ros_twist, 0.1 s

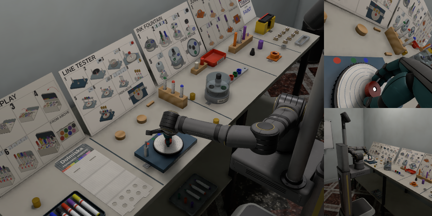R 407 275 893, 0 0 -100, 57 -82 0, 30, tips 12 18 105, 20 61 105, 5 61 106. Base. Camera -266 1132 1920, 50 -61 -62, -78 -63 -1

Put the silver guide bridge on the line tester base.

twist: {linear: {x: 0.006, y: -0.008, z: 0.100}, angular: {x: 0.00, y: 0.00, z: 0.00}}
gripper: {position: 0.033}
thumb: {thumb_x: 0.011, thumb_y: -0.017, thumb_z: -0.002}
index: {index_x: -0.007, index_y: 0.027, index_z: 0.000}
middle: {middle_x: 0.010, middle_y: 0.022, middle_z: 0.000}
cmd_vel: {linear: {x: 0.000, y: 0.000}, angular: {z: 0.00}}
